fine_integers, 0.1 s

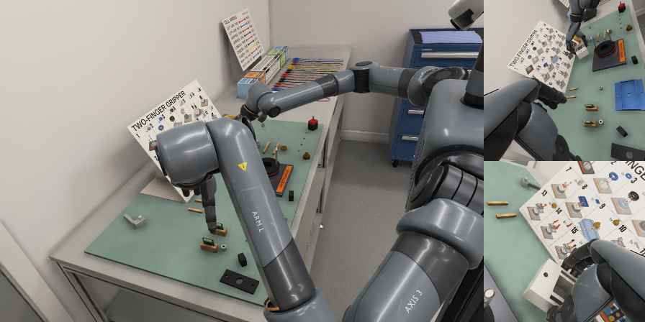R 683 -115 86, -1 0 -100, 86 51 0, 53, tips 17 12 124, 27 81 125, 6 82 125, -16 82 121. L 483 318 253, 0 -1 -100, -70 72 0, 96, tips 17 11 122, 29 -102 125, 6 -105 124, -18 -105 121. Base. Camera 166 668 660, 45 -70 -55, -87 -48 -9
68293,-11468,8551,-15582,-27211,19,5277,1663,1217,12360,2668,8125,12468,560,8163,12465,-1568,8151,12139,48289,31781,25282,11833,-29069,97,9600,1705,1082,12211,2868,-10232,12474,560,-10525,12437,-1782,-10512,12115,0,0,0

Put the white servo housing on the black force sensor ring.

68229,-11404,9833,-15104,-27478,23,3780,1797,3243,12057,2569,6927,12356,560,7573,12373,-1539,7830,12112,48267,31785,25291,11834,-29071,98,9600,1696,1085,12209,2867,-10427,12370,560,-10542,12435,-1774,-10474,12115,2,0,-1
